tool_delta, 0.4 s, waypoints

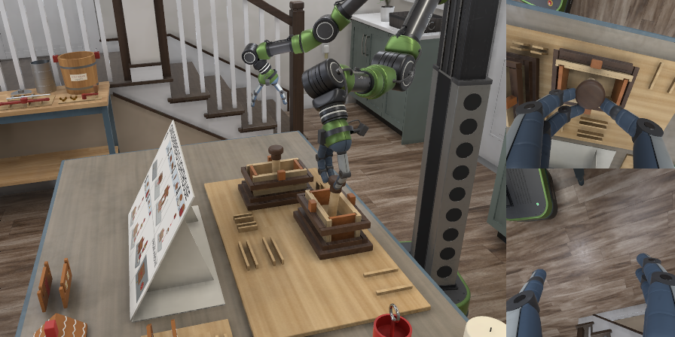R 45 714 2140, 0 100 0, -100 0 -3, 126, tips 0 -75 146, 12 74 147, -12 74 147. L 168 537 1020, -1 100 4, 34 4 -94, 25, tips 0 21 144, 12 -27 146, -12 -15 144. Base. Camera 699, -2 44 90, 100 4 0

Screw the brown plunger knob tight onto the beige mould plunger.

R501500499500500500500 L500501500500500492483t500488496i500519494m500505498 B501500500
